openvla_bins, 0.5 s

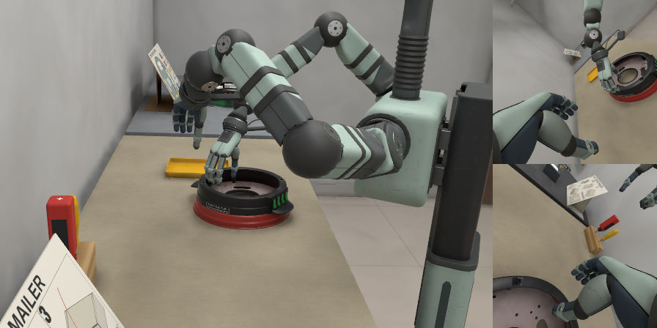R -52 33 1364, -4 94 34, -55 26 -79, 56, tips 13 5 105, 18 73 106, 3 74 105, -10 74 102. L -113 -59 1118, -11 87 48, 34 48 -81, 60, tips 13 -3 104, 18 -76 105, 3 -75 105, -10 -77 102. Base. Camera 611, 5 -94 -33

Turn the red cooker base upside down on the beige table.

126 130 126 129 126 127 177 128 128 128 128 128 128 128 128 128 128 128 128 128 128 128 128 128 128 190 128 128 128 128 128 128 128 128 128 128 128 128 128 128 128
